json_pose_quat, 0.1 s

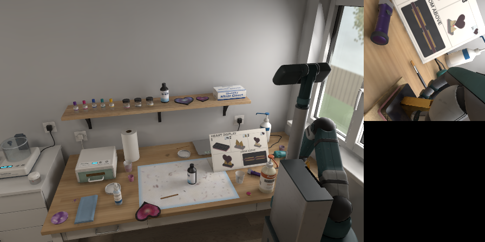R 163 578 57, 33 9 -94, -25 97 0, 12, tips 16 33 124, 22 60 125, 4 60 125. Base. Camera -571 -749 1121, 3 89 -45, 100 -4 -2
{"arm": {"position": [0.163, 0.578, 0.057], "rotation": [0.171, -0.123, 0.977, 0.024], "gripper": 0.012, "thumb": [0.016, 0.033, 0.124], "index": [0.022, 0.060, 0.125], "middle": [0.004, 0.060, 0.125]}, "base": [0.000, 0.000, 0.000]}

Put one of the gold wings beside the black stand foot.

{"arm": {"gripper": 0.000, "thumb": [0.017, 0.033, 0.124], "index": [0.022, 0.059, 0.125], "middle": [0.004, 0.059, 0.125]}}
